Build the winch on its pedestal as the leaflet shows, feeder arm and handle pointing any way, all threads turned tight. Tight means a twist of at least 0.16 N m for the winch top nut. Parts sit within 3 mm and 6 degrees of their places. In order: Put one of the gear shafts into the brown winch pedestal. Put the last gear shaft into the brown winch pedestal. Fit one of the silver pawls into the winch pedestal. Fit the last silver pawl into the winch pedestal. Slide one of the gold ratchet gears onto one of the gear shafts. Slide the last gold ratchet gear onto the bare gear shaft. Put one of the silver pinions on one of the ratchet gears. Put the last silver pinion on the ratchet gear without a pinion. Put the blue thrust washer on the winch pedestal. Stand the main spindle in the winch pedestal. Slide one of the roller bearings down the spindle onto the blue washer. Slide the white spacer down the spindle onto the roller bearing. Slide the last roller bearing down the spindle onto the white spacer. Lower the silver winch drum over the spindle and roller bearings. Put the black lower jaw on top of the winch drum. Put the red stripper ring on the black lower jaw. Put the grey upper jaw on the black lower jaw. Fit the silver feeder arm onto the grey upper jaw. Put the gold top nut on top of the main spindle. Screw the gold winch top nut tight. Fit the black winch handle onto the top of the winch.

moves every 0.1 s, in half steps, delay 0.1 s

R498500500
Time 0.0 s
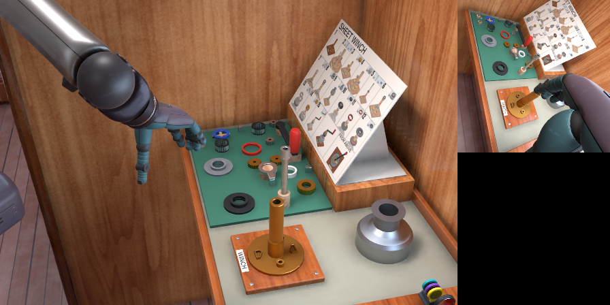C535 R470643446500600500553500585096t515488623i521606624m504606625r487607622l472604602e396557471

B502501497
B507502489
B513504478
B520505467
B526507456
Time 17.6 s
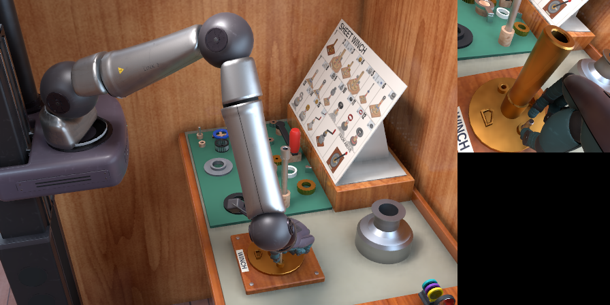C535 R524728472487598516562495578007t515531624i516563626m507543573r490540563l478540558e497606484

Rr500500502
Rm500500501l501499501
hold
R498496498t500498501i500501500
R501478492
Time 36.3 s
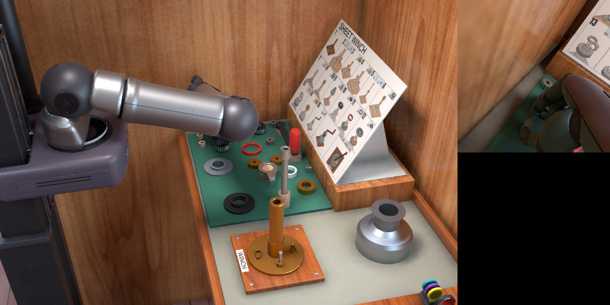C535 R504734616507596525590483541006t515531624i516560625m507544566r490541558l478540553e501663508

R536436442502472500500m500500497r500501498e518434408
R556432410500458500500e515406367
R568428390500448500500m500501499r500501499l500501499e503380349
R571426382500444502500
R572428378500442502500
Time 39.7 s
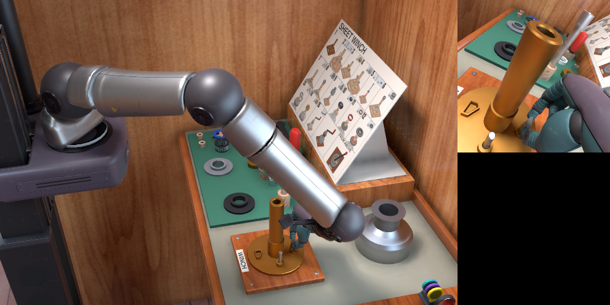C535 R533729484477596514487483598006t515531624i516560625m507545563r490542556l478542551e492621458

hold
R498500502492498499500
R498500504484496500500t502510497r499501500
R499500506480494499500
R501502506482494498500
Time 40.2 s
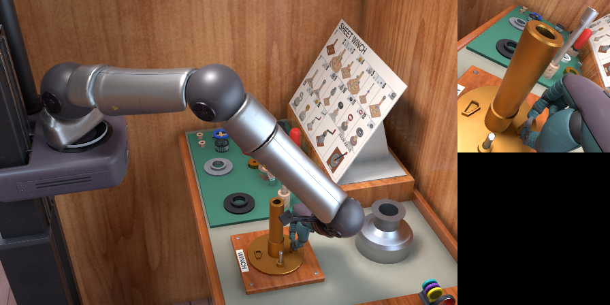C535 R533730484477597507485490598006t516532624i516560625m507545563r490543556l478542551e493618461

R499506504488496498500
R498512502
R498514500
R498514500
hold
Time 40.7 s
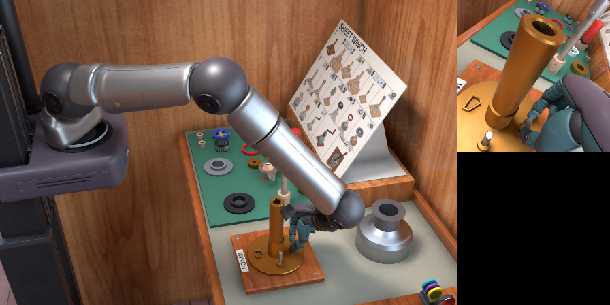C535 R533732484478597501484495599006t516531624i516560625m507545563r489543556l478542551e494618463

hold
R498500502
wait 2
Rt500505499i500496499
Rt500501500i500500501
Rt500498500i500502500
Rt500496500i500504500
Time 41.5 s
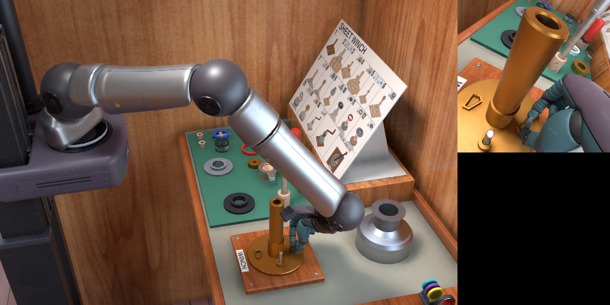C535 R533732484478597501484495599008t516530624i516561626m507545563r489543556l478542551e494619463

Rt500496500i500504499
R498500500t500497500
Rt500498500
hold
Rt500501500i500502500m500499503r500499502l500499502
Rt499500500m500499506r501497504l501498503
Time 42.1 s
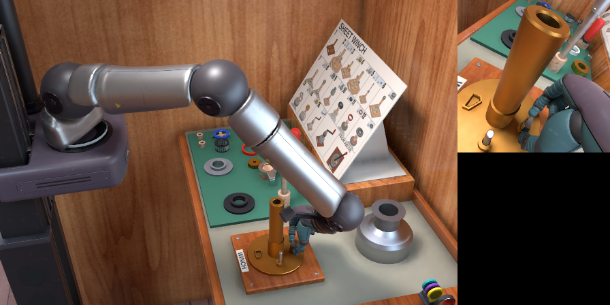C535 R533733484478597501484495599014t516526624i516565625m507545564r489542557l478542551e494619463

Ri500502500r500498506l501498505
Rr500499504
Rm499500502
Rm499500502r500500502l500500502
R500496502500502500500i499501500m500500505r500500504l500499503
R509478507498506500500t500504499i500497499m500500504r500500503l501500502
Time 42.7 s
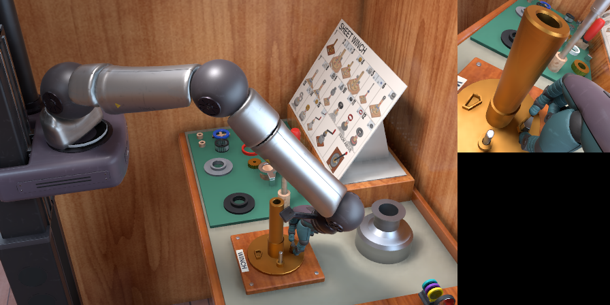C535 R533733484478597502484495599015t515526624i515568625m506544571r490540564l478539558e494619463

R522460517498514500500t500501500i499498500m500500503r500500502l501500502
R529450544496536501500t500503500i500498500l501500500
R529452572496560503500t501506499i501495499m500500498r500500498l500500498
R529454592496580503500t500499500i500501500m500500501r500500501l500500501
R525456602496588503500t500502500i500498500m500500501r500500501l500500501
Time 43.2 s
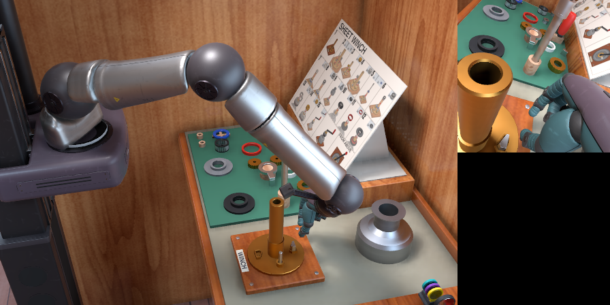C535 R539724495477597506515498599008t515531623i516564624m506544573r490540565l479539558e492609465

R525458604495592505500t499496501i499502501
R525460604495592505500e481428538
R527462602497594506500t500497500e483436542
R526466600497594506500t500499500
R524474598499592506500
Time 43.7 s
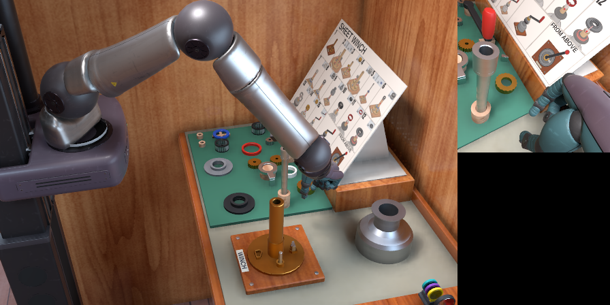C535 R545716518481597518575502566013t515527624i515566625m506544574r490540566l479539560e488594473

R520484595499592506500
R513496588501592508500
R506504581501592508500
R501508569501592506500
R498512560501592504500
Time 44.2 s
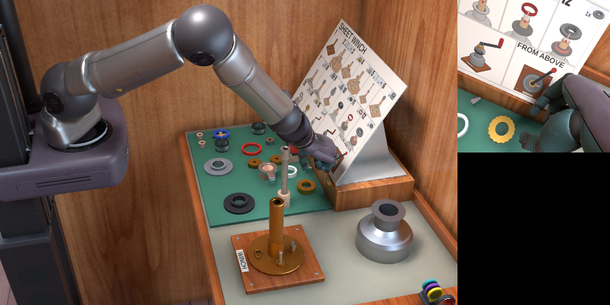C535 R548715536489596528599508511013t515527624i515566625m506544574r490540566l479539560e488598470

R495518556504594502500
R487526555504594502500
R484530550506594503500
R482532548506592503500e543562592
R480532546506592501500e537564593
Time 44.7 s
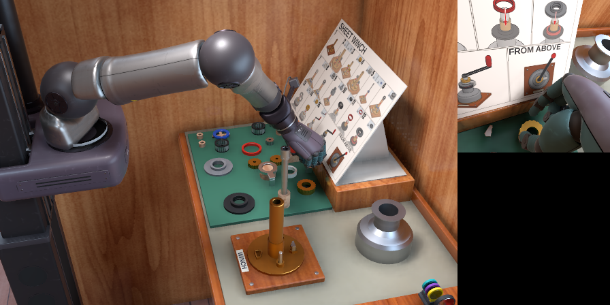C535 R547720550510594532579512440013t515527624i515566625m506544574r490540566l479539560e499615481

R480532546506592501500e530566597
R480532546506590501500e524568600
R480530544506586501500e516566595
R483524538504572499500
R487518527502554498500
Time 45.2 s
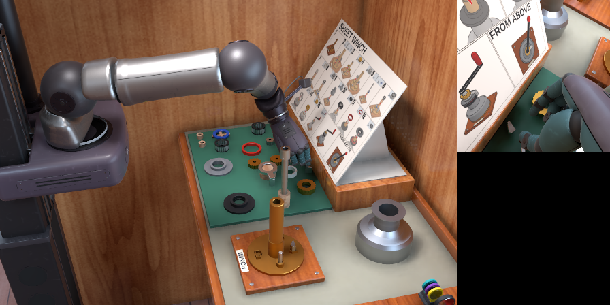C535 R544727559527593525531516406013t515527624i515566625m506544574r490540566l479539560e504626497

R492510515502530498500
hold
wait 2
R498498498500500500500
hold
R502502498501502504500
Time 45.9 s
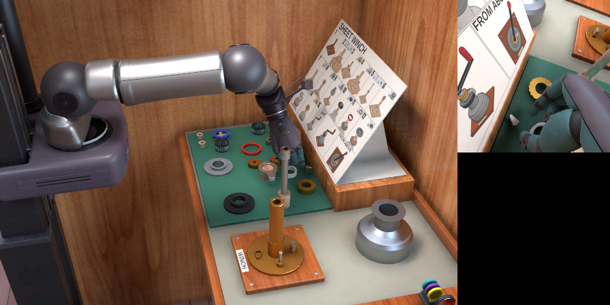C535 R543729561532593520513517402013t515527624i515566625m506544574r490540566l479539560e504631505

R510512501503504510500
R516522502504508517500
R520528505503508521500
R518528504504508519500
R514528502502504512500
